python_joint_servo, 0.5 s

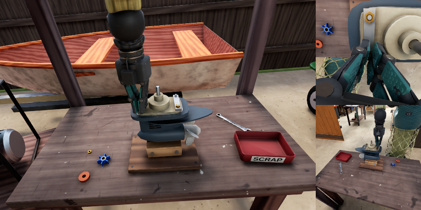R joints 140 3 9 116 -20 -26 26, 656 -169 256, 0 0 -100, -5 -100 0, 8. Torso joints 703. Base. Camera 236 -331 553, 80 20 -56, 20 -98 -7
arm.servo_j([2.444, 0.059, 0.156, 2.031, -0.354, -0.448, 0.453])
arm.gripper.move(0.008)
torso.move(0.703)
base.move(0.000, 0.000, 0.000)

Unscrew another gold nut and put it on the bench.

arm.servo_j([2.400, 0.248, 0.299, 2.032, -0.785, -0.559, -0.213])
arm.gripper.move(0.000)
torso.move(0.704)
